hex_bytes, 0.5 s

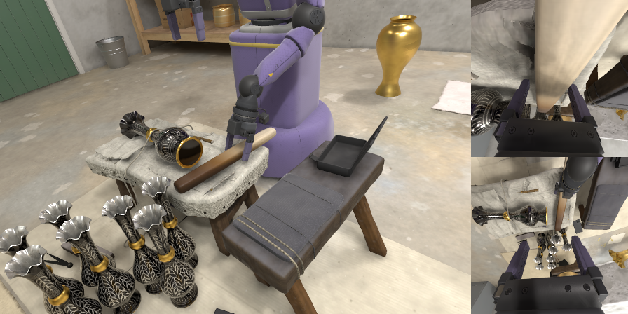R -121 110 648, 0 100 0, 80 0 -60, 68. L -52 423 628, -32 91 -28, 65 0 -76, 62. Camera 699, -8 57 82, 99 13 0

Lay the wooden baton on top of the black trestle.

80080080080080080000080B80080B7F57EF807A24
